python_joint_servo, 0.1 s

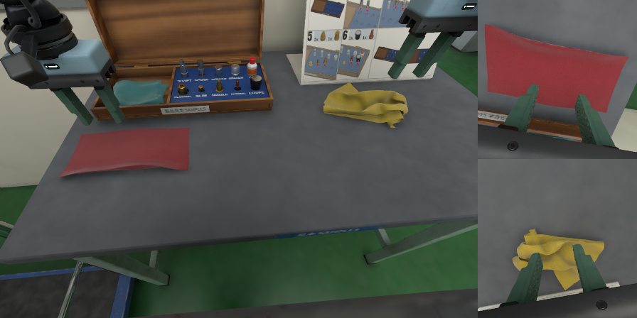R joints 151 50 -100 83 -76 101 -147, 572 -352 152, 0 -1 -100, 0 100 -1, 40. L joints 146 44 -97 99 -74 94 -125, 531 226 108, -1 -1 -100, 1 100 -1, 48. Torso joints 263. Base. Head -4 53. Camera 231 -5 355, 60 -4 -80, -7 -100 0
right.servo_j([2.631, 0.873, -1.750, 1.443, -1.320, 1.769, -2.569])
right.gripper.move(0.040)
left.servo_j([2.544, 0.765, -1.697, 1.731, -1.293, 1.647, -2.186])
left.gripper.move(0.048)
torso.move(0.263)
base.move(0.000, 0.000, 0.000)
head.move(-0.069, 0.926)

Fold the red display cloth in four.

right.servo_j([2.630, 0.872, -1.751, 1.443, -1.320, 1.768, -2.568])
left.servo_j([2.526, 0.763, -1.703, 1.736, -1.307, 1.628, -2.181])
